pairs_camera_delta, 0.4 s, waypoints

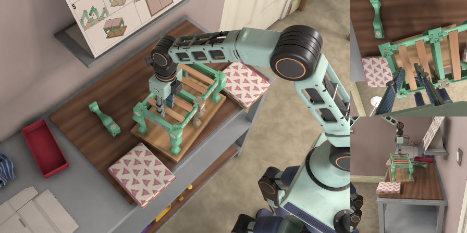R -32 -32 1177, -3 52 85, 58 -69 44, 38. Base. Camera 1966, 2 -52 -85

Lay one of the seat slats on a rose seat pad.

position x=+0 y=+0 z=+0 rotation rx=+0.6 ry=+0.5 rz=-0.3 grip=-38 | base forward=+0 left=+0 turn_left=+0.0
